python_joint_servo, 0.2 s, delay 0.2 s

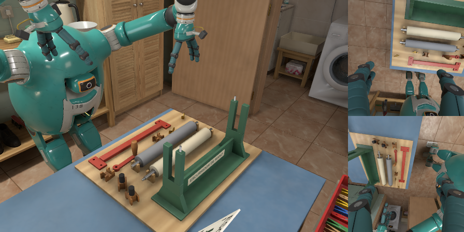R joints 141 85 -69 95 -46 104 50, 409 -213 393, 5 36 -93, -99 -10 -9, 126, tips 0 -75 146, 12 74 147, -12 74 147. L joints 127 58 -65 77 -74 114 -37, 532 168 293, 0 1 -100, 0 -100 -1, 126, tips 0 75 145, 12 -74 147, -12 -74 147. Torso joints 409. Base. Camera 1080 -639 671, -50 69 -53, 80 60 3
right.servo_j([2.457, 1.492, -1.204, 1.657, -0.798, 1.820, 0.881])
right.gripper.move(0.126)
right.move_thumb(0.000, -0.075, 0.146)
right.move_index(0.012, 0.074, 0.147)
right.move_middle(-0.012, 0.074, 0.147)
left.servo_j([2.219, 1.010, -1.129, 1.350, -1.294, 1.994, -0.641])
left.gripper.move(0.126)
left.move_thumb(0.000, 0.075, 0.145)
left.move_index(0.012, -0.074, 0.147)
left.move_middle(-0.012, -0.074, 0.147)
torso.move(0.409)
base.move(0.000, 0.000, 0.000)

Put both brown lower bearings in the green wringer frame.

right.servo_j([2.593, 1.394, -1.394, 1.577, -0.900, 1.882, 0.764])
left.servo_j([2.223, 1.010, -1.127, 1.349, -1.294, 1.996, -0.640])
